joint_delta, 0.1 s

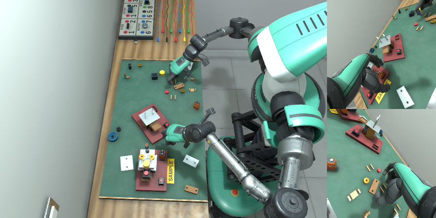R joints 31 62 -22 132 60 -74 23, 446 -193 55, -1 2 -100, 89 45 0, 38, tips 15 10 114, 15 83 114, 6 43 74, -10 40 66, -21 39 59. L joints 124 73 -109 128 82 -57 29, 459 178 124, 0 1 -100, -86 50 0, 63, tips 15 -7 124, 24 -86 125, 7 -85 125, -10 -40 66, -22 -39 60. Torso joints 219. Base. Camera 497 733 1157, 1 -57 -82, -100 -2 0

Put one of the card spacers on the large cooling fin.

R465514503502490528499499t500500500i500500500m500500499r500500499l500500500 L500499500500500500500501t500500500i500500500m500500500r500500500l500500500 B500500500
